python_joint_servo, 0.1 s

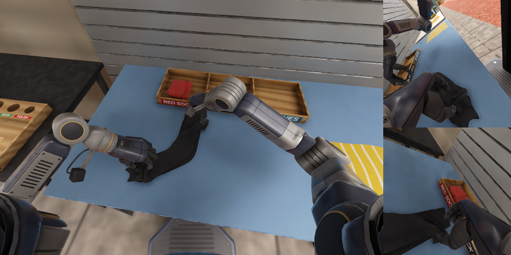R joints 29 55 -73 99 39 -76 27, 509 -26 874, 1 0 -100, 86 51 1, 36, tips 15 22 124, 21 72 126, 4 72 125, -12 73 121, -28 74 109. L joints 83 52 -91 120 85 -85 -52, 313 169 857, 0 0 -100, -5 100 0, 36, tips 15 -21 124, 21 -72 125, 4 -72 126, -13 -72 122, -28 -75 109. Torso joints 527. Base. Head 0 55. Camera 105 1 1377, 57 0 -82, 0 -100 0
right.servo_j([0.507, 0.967, -1.273, 1.729, 0.678, -1.323, 0.479])
right.gripper.move(0.036)
right.move_thumb(0.015, 0.022, 0.124)
right.move_index(0.021, 0.072, 0.126)
right.move_middle(0.004, 0.072, 0.125)
right.move_ring(-0.012, 0.073, 0.121)
right.move_little(-0.028, 0.074, 0.109)
left.servo_j([1.444, 0.914, -1.585, 2.100, 1.492, -1.476, -0.900])
left.gripper.move(0.036)
left.move_thumb(0.015, -0.021, 0.124)
left.move_index(0.021, -0.072, 0.125)
left.move_middle(0.004, -0.072, 0.126)
left.move_ring(-0.013, -0.072, 0.122)
left.move_little(-0.028, -0.075, 0.109)
torso.move(0.527)
base.move(0.000, 0.000, 0.000)
head.move(-0.001, 0.961)

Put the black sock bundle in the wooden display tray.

right.servo_j([0.580, 1.018, -1.219, 1.780, 0.776, -1.385, 0.423])
right.gripper.move(0.047)
right.move_thumb(0.015, 0.016, 0.124)
right.move_index(0.021, 0.078, 0.126)
right.move_middle(0.004, 0.078, 0.125)
right.move_ring(-0.012, 0.079, 0.121)
right.move_little(-0.028, 0.081, 0.109)
left.servo_j([1.353, 0.922, -1.524, 2.147, 1.438, -1.440, -0.683])
left.gripper.move(0.057)
left.move_thumb(0.015, -0.010, 0.124)
left.move_index(0.021, -0.083, 0.125)
left.move_middle(0.004, -0.084, 0.126)
left.move_ring(-0.013, -0.084, 0.122)
left.move_little(-0.027, -0.083, 0.109)
torso.move(0.528)
